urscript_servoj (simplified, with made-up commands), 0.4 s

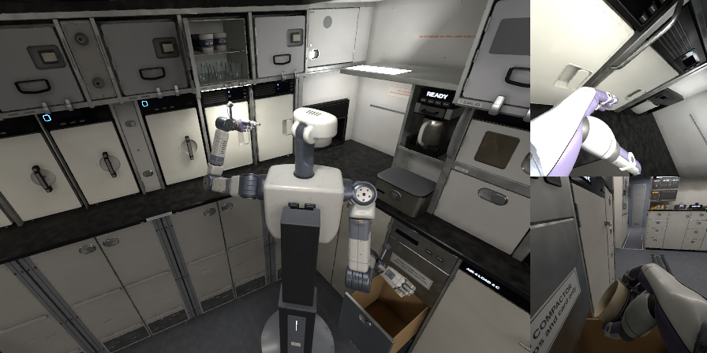R joints -32 1 19 94 -53 -84 161, 101 -530 802, 12 -67 -73, -86 -44 27, 56, tips 16 9 124, 21 82 125, 4 79 125, -12 77 122, -28 78 109. L joints 51 49 4 110 73 -84 95, 563 302 1466, 40 -89 -23, -85 -45 26, 96, tips 15 12 123, 21 -106 124, 4 -106 125, -13 -107 122, -28 -104 102. Torso joints 864. Base. Camera -761 -25 1943, 83 18 -52, 18 -98 -5
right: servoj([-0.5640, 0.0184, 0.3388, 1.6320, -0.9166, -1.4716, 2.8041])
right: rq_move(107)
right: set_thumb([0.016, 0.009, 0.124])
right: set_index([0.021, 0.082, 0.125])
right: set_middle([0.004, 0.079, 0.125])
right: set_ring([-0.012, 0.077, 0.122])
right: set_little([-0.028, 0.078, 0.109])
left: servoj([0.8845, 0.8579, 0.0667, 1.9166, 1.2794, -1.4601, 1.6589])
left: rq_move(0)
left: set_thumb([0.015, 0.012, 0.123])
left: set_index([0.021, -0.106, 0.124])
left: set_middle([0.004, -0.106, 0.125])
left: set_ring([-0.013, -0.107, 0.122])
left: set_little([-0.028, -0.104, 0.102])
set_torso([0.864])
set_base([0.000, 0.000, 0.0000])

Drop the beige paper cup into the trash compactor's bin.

right: servoj([-0.4539, 0.0495, 0.3206, 1.3091, -0.8684, -1.3104, 2.9306])
right: rq_move(146)
right: set_thumb([0.015, 0.013, 0.124])
right: set_index([0.021, 0.079, 0.125])
right: set_middle([0.004, 0.077, 0.125])
left: servoj([0.8882, 0.8579, 0.0646, 1.9147, 1.2793, -1.4611, 1.6596])
set_base([0.000, 0.000, -0.0002])
